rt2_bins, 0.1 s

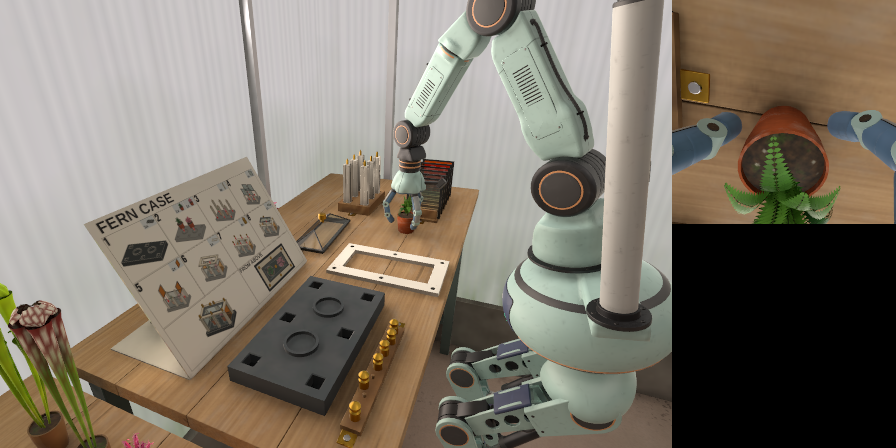R 329 -151 39, 0 0 -100, 34 94 0, 68, tips 0 -41 147, 37 21 147, -37 21 147. Base. Camera 99 879 504, 37 -83 -42, -92 -40 -2

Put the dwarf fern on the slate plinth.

0 128 128 128 128 128 128 162 128 127 128 128 128 128 128 128 128 128 128 128
